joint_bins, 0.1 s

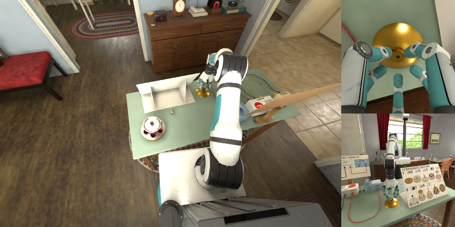R joints 16 59 67 0 55 -36, 710 -181 67, 0 0 -100, 94 35 0, 44, tips 0 -30 146, 29 -9 147, 18 24 146, -17 24 147, -28 -9 146. Torso joints 685. Base. Camera 12 178 837, 52 -6 -85, -12 -99 0

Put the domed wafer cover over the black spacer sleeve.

128 131 127 128 126 128 68 128 129 128 126 128 128 127 127 128 129 126 128 129 128 128 128 128 128 128
